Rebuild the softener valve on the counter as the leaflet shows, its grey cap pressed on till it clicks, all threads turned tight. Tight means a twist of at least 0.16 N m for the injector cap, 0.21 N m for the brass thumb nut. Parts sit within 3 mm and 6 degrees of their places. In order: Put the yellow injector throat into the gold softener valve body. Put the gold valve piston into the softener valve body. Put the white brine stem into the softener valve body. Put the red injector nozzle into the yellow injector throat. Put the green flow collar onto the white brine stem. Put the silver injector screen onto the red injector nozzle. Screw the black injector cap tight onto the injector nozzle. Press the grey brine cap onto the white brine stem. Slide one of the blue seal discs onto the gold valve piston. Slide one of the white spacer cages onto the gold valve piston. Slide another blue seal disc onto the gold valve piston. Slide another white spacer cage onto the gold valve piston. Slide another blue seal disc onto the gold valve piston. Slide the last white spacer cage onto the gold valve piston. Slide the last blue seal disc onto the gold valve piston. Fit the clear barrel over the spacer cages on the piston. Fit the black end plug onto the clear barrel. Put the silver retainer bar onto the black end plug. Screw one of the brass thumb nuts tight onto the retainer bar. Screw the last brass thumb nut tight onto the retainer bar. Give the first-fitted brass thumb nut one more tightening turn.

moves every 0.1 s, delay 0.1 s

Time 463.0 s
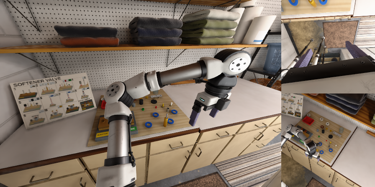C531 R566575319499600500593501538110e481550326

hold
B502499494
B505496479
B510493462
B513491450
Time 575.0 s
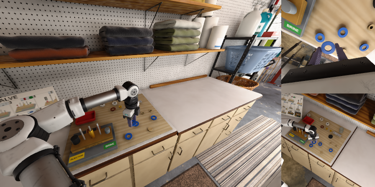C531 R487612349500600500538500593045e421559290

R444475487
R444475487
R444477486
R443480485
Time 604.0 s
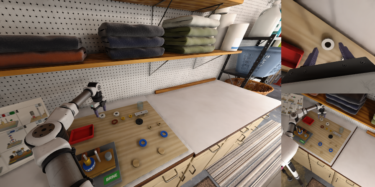C531 R425630390500600500537500593068e424575300

R499512500
R499515500
R500514501
R500508500
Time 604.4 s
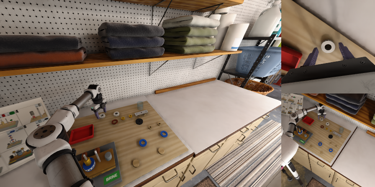C531 R425635390500600500537500593068e424577299

R500503500
hold
hold
R500500500500500500463
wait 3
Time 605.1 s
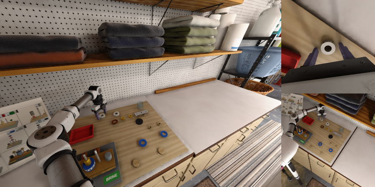C531 R425637390500600500537500593068e424578299

hold
hold
hold
hold
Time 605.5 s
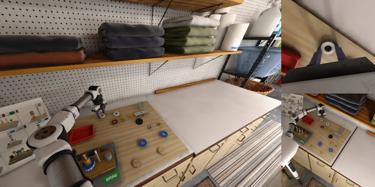C531 R425637390500600500537500593042e424578299

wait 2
R500492500
R501483497
R504475484
R507472469
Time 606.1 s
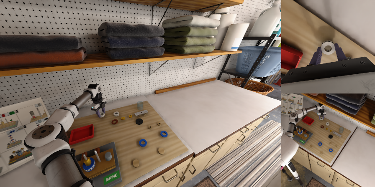C531 R425632389500600500537500593042e423577299

R509473454
R512476445
R513479440
R513480439499500498500
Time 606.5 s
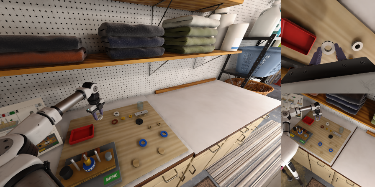C531 R430621369499600501538500593042e414569282

R513481439
R514480439
R514479440
R513477440
